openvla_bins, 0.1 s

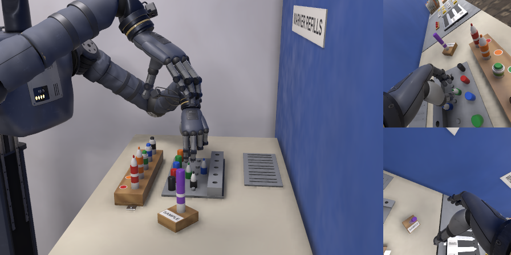R -43 -66 840, 1 95 31, 92 12 -38, 96, tips 15 -12 123, 21 106 124, 4 106 125, -13 107 122, -28 104 102. L -9 82 1179, 1 95 30, -13 -30 95, 22, tips 15 -28 125, 24 -65 125, 6 -65 125, -10 -40 66, -21 -39 60. Base. Camera 517, -1 -95 -31

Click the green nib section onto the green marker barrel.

128 128 128 128 128 128 255 128 128 128 128 128 128 128 128 128 128 128 128 128 128 128 128 134 130 128 128 128 58 128 128 128 128 128 128 128 128 128 128 128 128 128 128 128 128 128 128
